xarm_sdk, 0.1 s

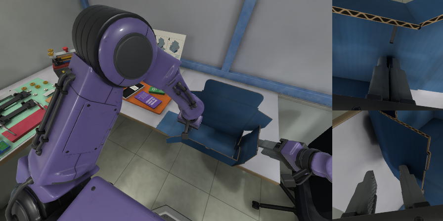R 492 -174 106, 46 53 -71, 5 79 61, 36. L 508 113 25, 27 0 -96, 1 100 0, 7. Base. Camera 117 35 576, 59 31 -75, 46 -89 0
right.set_servo_cartesian([492.4, -174.4, 105.7, 139.4, 19.7, 160.5])
right.set_gripper_position(327)
left.set_servo_cartesian([508.2, 113.3, 24.8, 179.8, 15.8, 179.4])
left.set_gripper_position(59)
base.move(0.0, 0.0, 0.0)

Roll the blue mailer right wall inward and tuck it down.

right.set_servo_cartesian([523.5, -151.8, 100.9, 138.9, 28.0, 154.3])
right.set_gripper_position(329)
left.set_servo_cartesian([508.6, 114.6, 15.5, 179.9, 14.8, 179.4])
left.set_gripper_position(50)
base.move(0.1, 0.0, 0.0)
